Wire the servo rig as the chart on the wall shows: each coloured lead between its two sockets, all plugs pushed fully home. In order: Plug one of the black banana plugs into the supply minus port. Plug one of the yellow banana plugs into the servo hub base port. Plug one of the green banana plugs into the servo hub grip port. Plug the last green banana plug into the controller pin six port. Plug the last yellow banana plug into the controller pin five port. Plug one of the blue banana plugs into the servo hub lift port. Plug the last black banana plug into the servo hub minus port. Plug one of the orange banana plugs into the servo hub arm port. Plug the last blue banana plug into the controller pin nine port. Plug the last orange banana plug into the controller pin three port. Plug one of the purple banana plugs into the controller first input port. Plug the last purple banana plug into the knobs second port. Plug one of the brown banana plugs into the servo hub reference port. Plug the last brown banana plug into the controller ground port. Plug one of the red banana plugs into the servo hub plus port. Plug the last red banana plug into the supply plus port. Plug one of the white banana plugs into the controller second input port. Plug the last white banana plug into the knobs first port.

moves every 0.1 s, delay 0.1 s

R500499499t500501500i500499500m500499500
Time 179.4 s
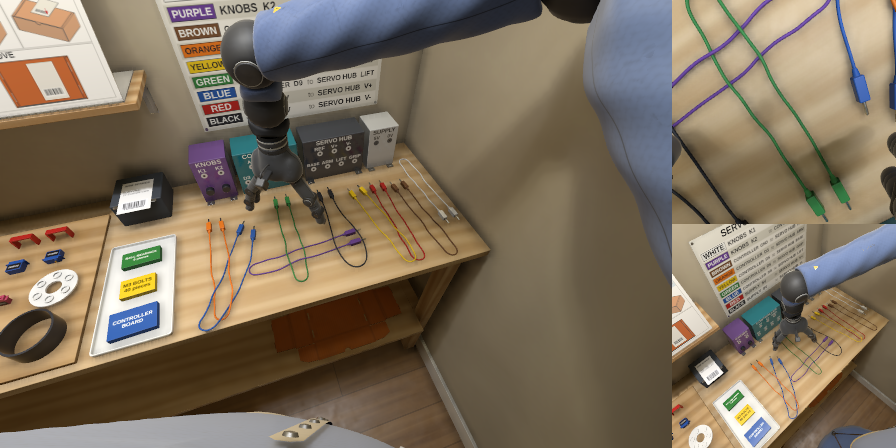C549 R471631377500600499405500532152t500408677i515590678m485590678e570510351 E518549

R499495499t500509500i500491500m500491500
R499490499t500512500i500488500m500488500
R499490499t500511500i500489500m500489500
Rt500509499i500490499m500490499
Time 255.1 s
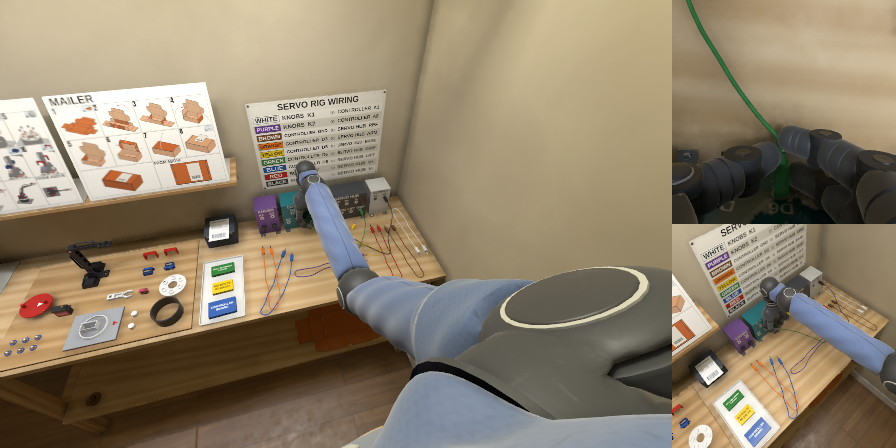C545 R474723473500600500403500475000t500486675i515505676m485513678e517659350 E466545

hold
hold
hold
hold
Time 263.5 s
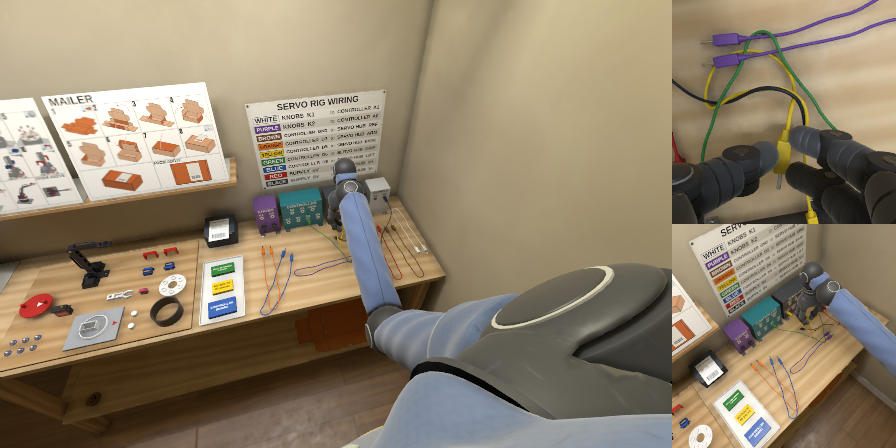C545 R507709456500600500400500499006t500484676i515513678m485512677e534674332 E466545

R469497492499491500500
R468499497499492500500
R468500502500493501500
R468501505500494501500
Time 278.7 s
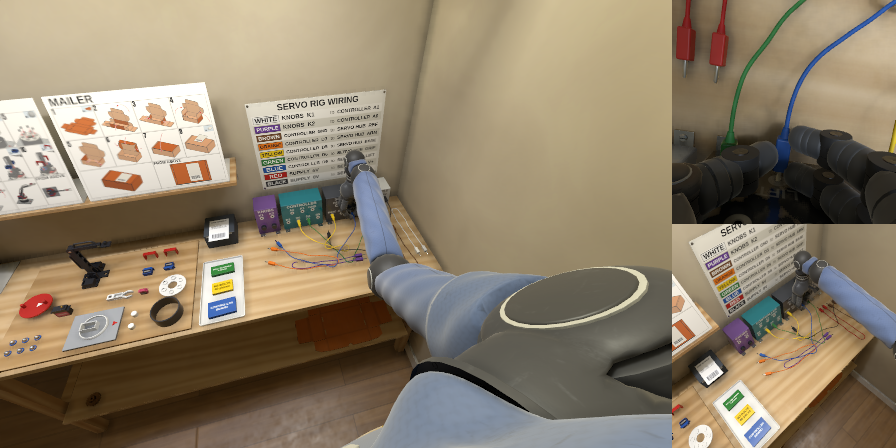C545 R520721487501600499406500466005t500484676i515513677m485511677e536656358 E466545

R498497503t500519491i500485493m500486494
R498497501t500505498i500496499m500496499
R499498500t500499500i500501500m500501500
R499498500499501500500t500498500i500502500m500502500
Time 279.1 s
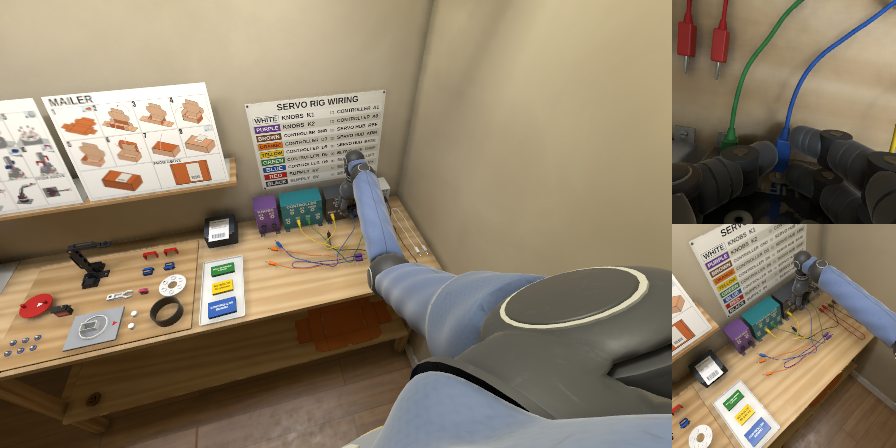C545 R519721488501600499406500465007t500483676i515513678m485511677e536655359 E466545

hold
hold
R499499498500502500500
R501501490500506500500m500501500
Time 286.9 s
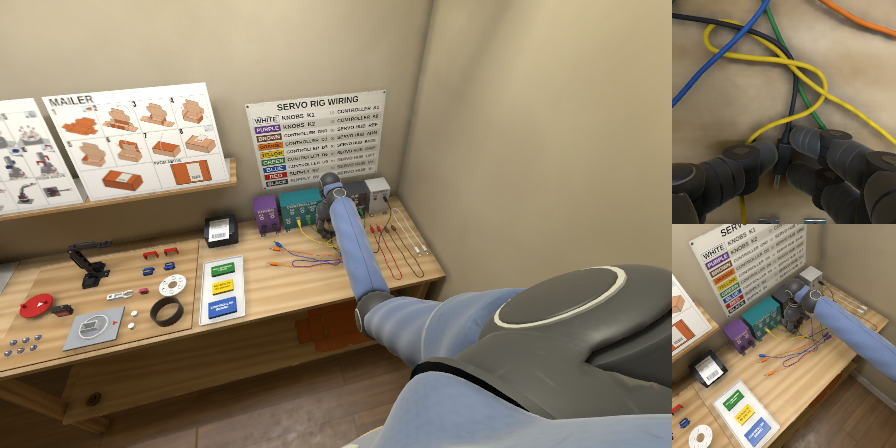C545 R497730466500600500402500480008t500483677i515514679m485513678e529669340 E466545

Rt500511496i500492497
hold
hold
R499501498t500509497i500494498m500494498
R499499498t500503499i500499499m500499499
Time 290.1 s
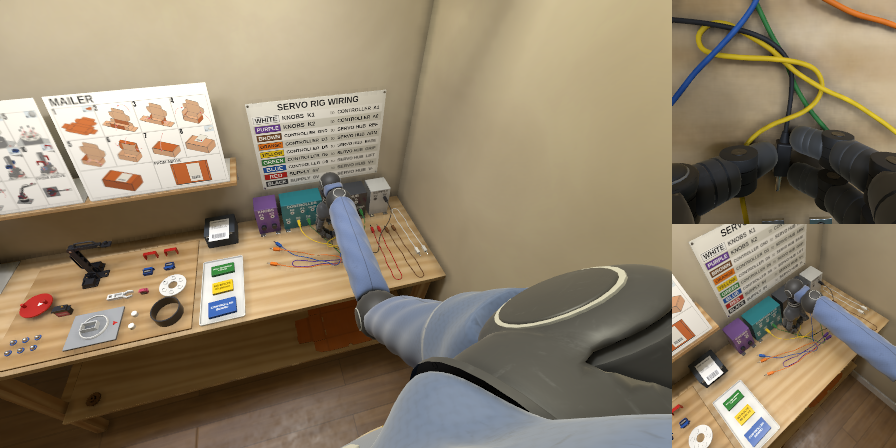C545 R497730466500600500401500485007t500484675i515514677m485514676e529669340 E466545

R500466499t500505498i500495499m500496499
R500457499t500500501
R507459502500499500500t500500501i500500501m500499501
R520467507500497500500t500496504i500501503m500502503
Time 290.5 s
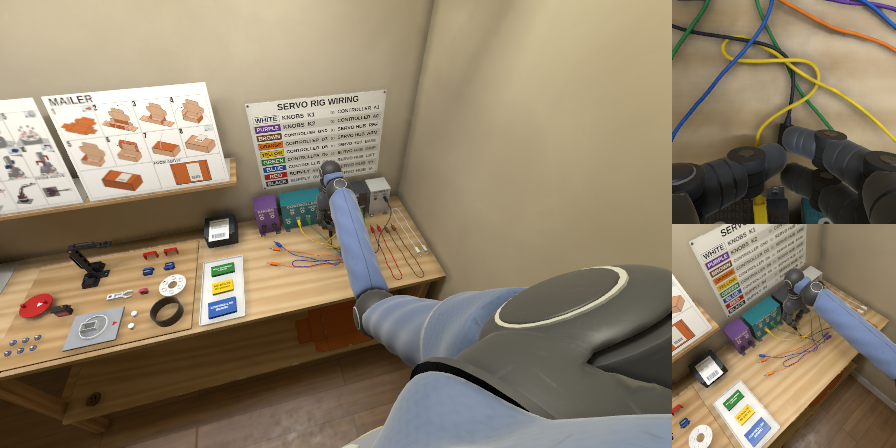C545 R497715466500600501401500485000t500490673i515508675m485509675e528668340 E466545

R534479513500494500500t500498504m500501503
R532490513499495500500t500499503i500499502m500500502
R516496506499498500500t500503501i500497501m500497501
R502498500t500502499i500498499m500499499
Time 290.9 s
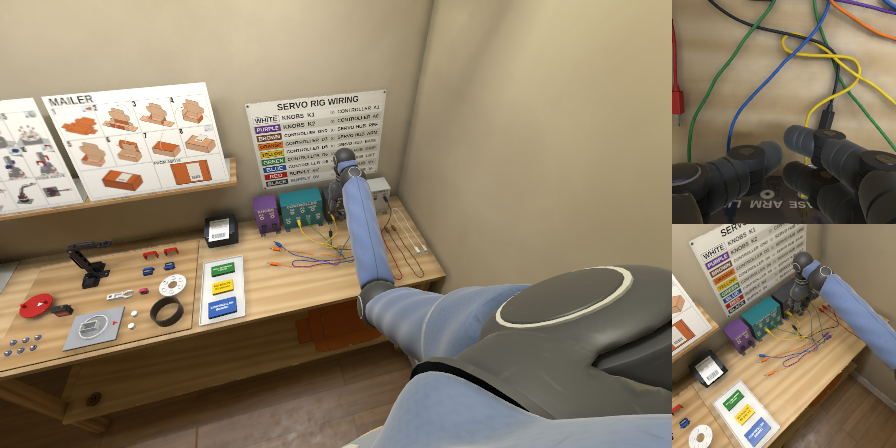C545 R509708472499600500402499479000t500488677i515508678m485509678e530666345 E466545

Rt500507497i500494498m500494498
R500497498500500500500
Rt500500499i500502499m500501499
R500498499t500491501i500511501m500510501
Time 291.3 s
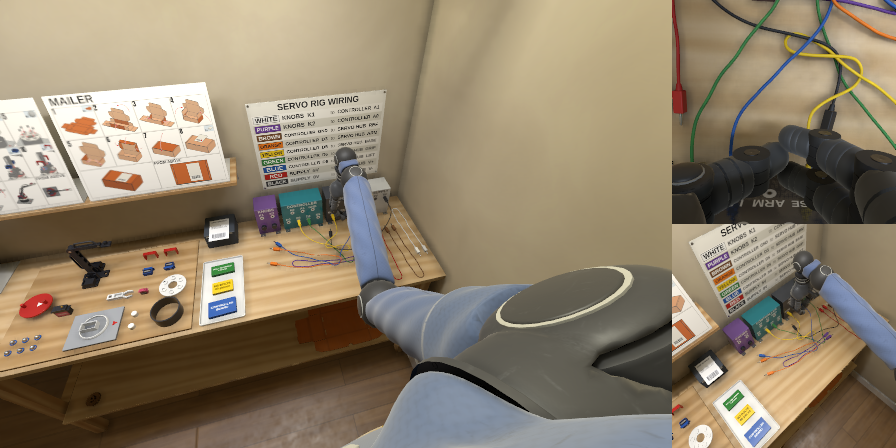C545 R510708472499600500402499479000t500492675i515505677m485506677e530666345 E466545

Rt500487501i500514501m500514501
hold
hold
hold
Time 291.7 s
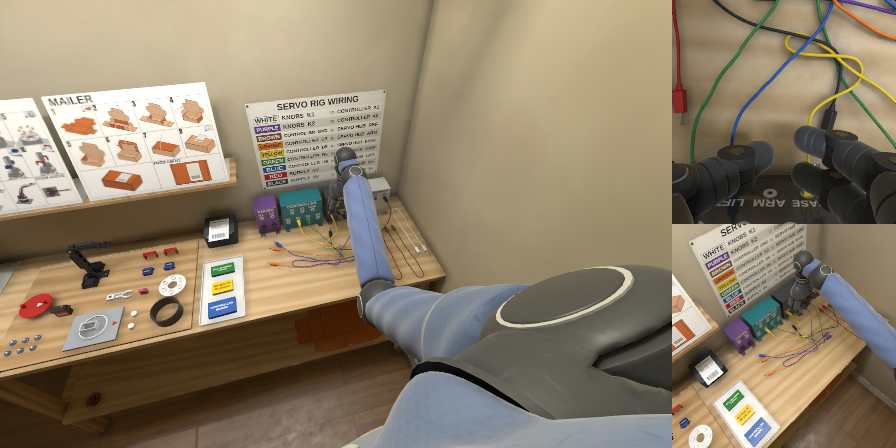C545 R509708472499600500402499479015t500480676i515518678m485518678e530665345 E466545

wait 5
R500497498
hold
R499493498
R497483498
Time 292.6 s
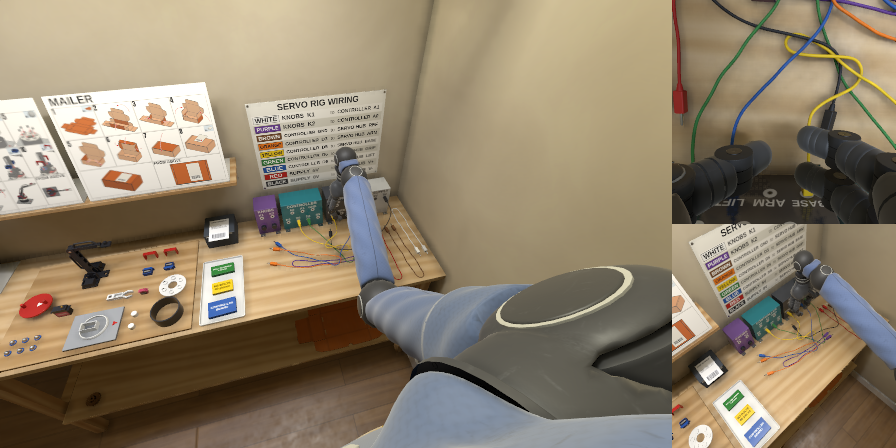C545 R509708472499600500402499479018t500479676i515519678m485520678e530665345 E466545

R490480499500501500500
R475493502500502500500
R466506504500503499500
R471508504
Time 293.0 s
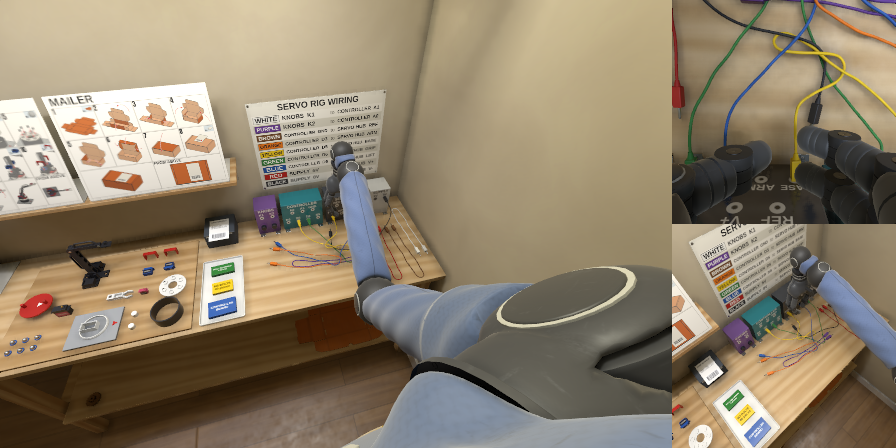C545 R504703472499600500402499480018t500479676i515519678m485520678e527664347 E466545

R482505503501501500500
R492502500
hold
hold
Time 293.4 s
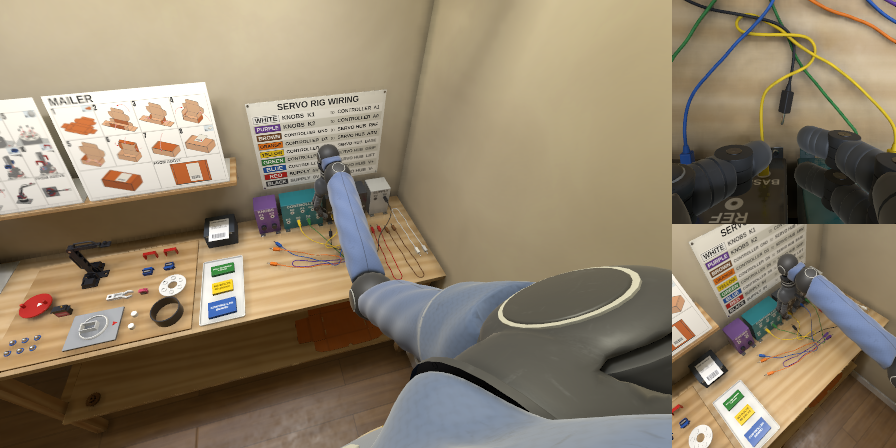C545 R495707473500600500402500482018t500479676i515519678m485520678e525662348 E466545

R500509491500502500500
R499522483500504500500
R499528482500504500500
R499528486501503500500
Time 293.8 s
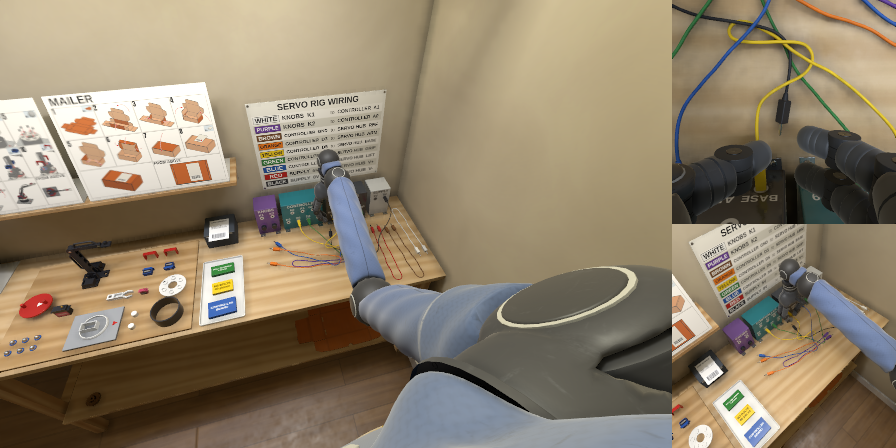C545 R495712470500600500401500485018t500479676i515519678m485520678e526665345 E466545

R500528491
R500525496500501500500
R499521499
R499518499
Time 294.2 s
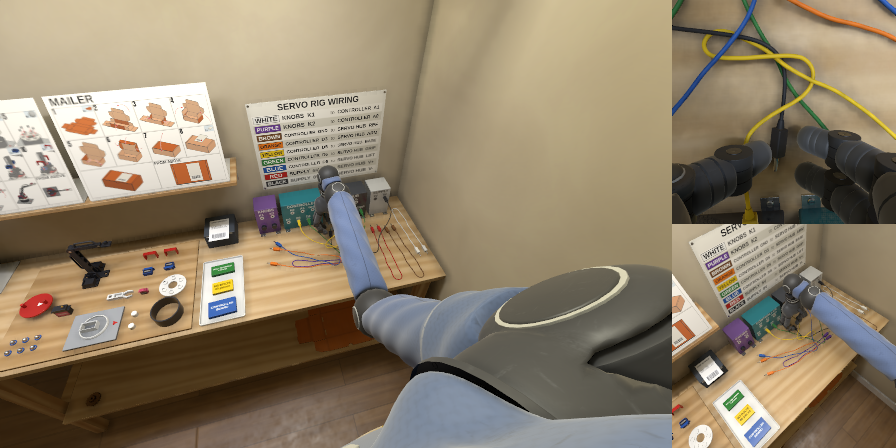C545 R495724467500600500401500488018t500479676i515519678m485520678e527668341 E466545

R497509498
R495502498t500500501
R494499498i500501500
R494499498
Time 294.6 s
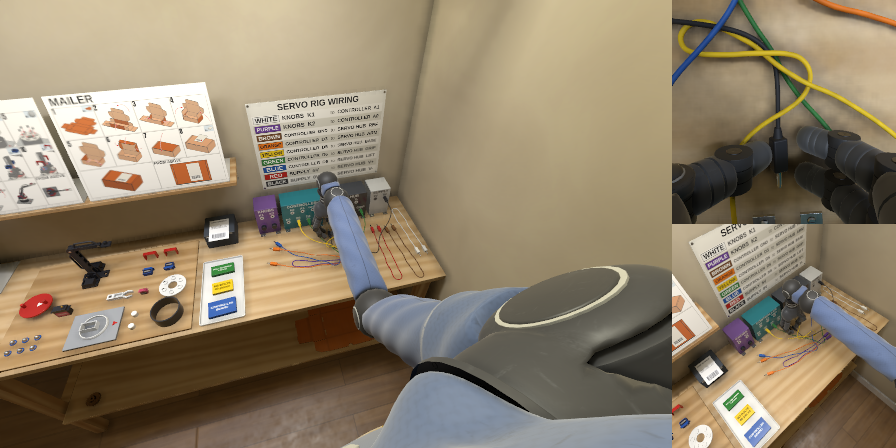C545 R494730467500600500401500488018t500479676i515519678m485520678e527668340 E466545

R495500498
R498501498
Ri500501500
Rt500506499i500496500m500496500
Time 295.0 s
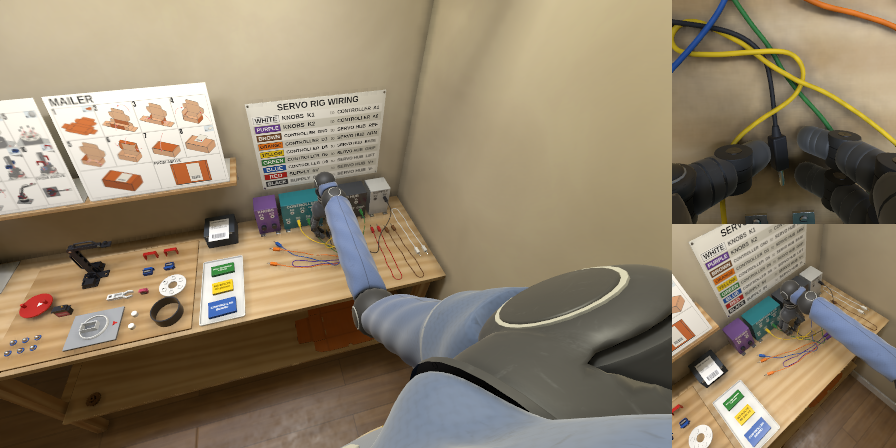C545 R492730467501600500401501489019t500478677i515519678m485520678e527668341 E466545

Rm500495500
R499502498i500495500
Rt500501500i500495500m500499500
Ri500495500m500501500
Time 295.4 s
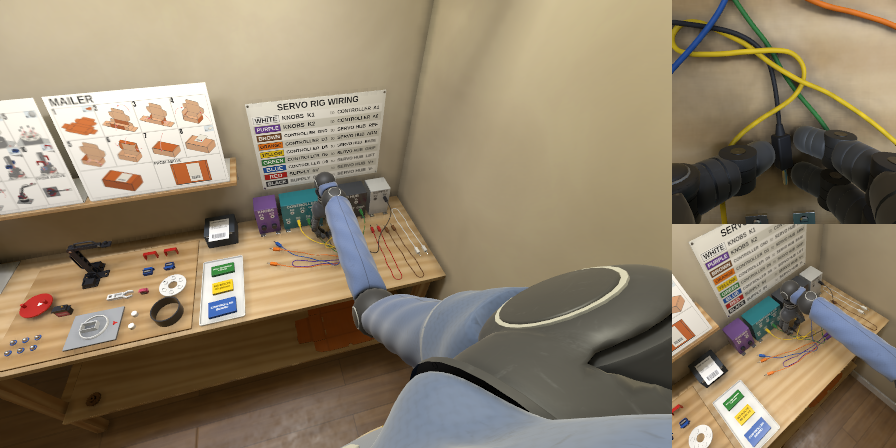C545 R492730467501600500401501489012t500482677i515516678m485516678e527668341 E466545

Ri500495500
Ri500498500
Rt500504499i500498499m500497499
Rt500507497i500496498m500494498
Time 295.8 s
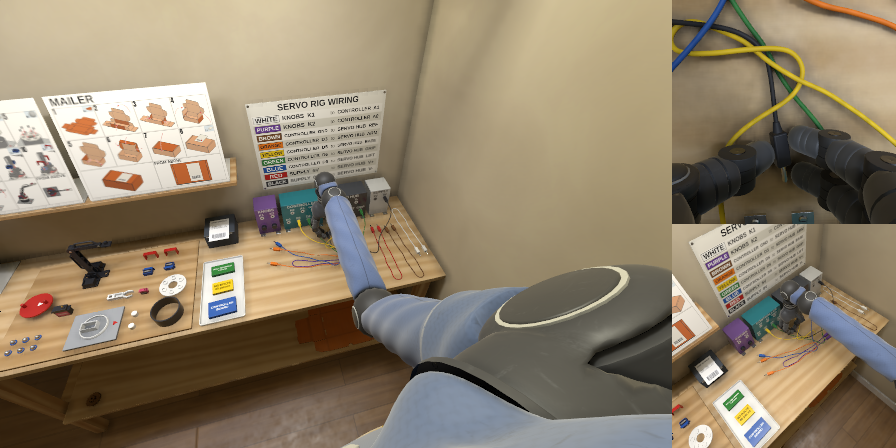C545 R492730467501600500401501489011t500481677i515512678m485517678e527668341 E466545

Rt500509497i500494498m500493498
Ri500495498
hold
Rm500496499
hold
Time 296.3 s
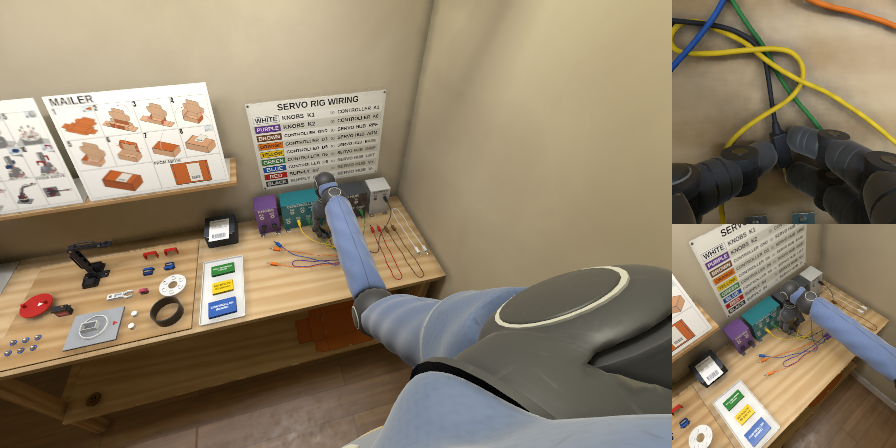C545 R492730467500600500401500489006t500483676i515511678m485513677e527668341 E466545

hold
R500499498t500506498i500496498m500497499
R500498498t500502499i500501499m500501499
R500497498t500497500i500506500m500505500
Rt500495501i500508501m500506501
R500495499t500495501i500508501m500506501
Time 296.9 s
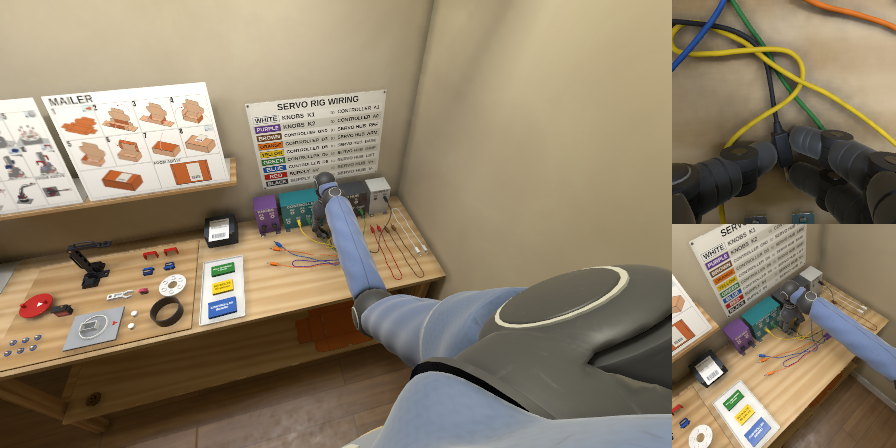C545 R492730466500600500401500488010t500482676i515514677m485516677e527668340 E466545

R500494499i500506501m500503501
R499493499t500499500i500504500
R499493499i500501500
R500494499i500499500
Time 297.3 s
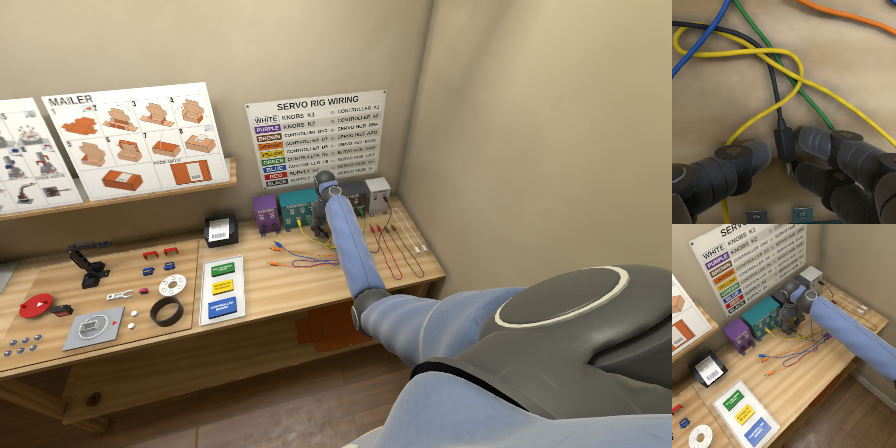C545 R492728466500600500401500488019t500479677i515521678m485520678e527668340 E466545

hold
hold
hold
R499499498500498500500
R499500498500497500500
